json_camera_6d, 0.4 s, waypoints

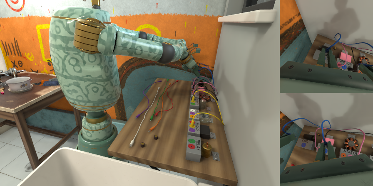R 367 -119 1039, 66 65 38, 13 40 -91, 10. L 406 -177 1157, 66 72 22, -13 40 -91, 9. Base. Camera 433, 0 -92 -40
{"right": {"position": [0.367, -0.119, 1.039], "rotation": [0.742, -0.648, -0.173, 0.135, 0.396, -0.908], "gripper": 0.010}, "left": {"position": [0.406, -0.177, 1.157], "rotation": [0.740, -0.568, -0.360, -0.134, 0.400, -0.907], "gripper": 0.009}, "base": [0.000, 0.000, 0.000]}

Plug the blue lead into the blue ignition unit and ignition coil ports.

{"right": {"position": [0.351, -0.076, 1.080], "rotation": [0.739, -0.651, -0.172, 0.140, 0.399, -0.906], "gripper": 0.000}, "left": {"position": [0.388, -0.134, 1.181], "rotation": [0.741, -0.566, -0.361, -0.136, 0.400, -0.906], "gripper": 0.000}, "base": [0.000, 0.000, 0.000]}
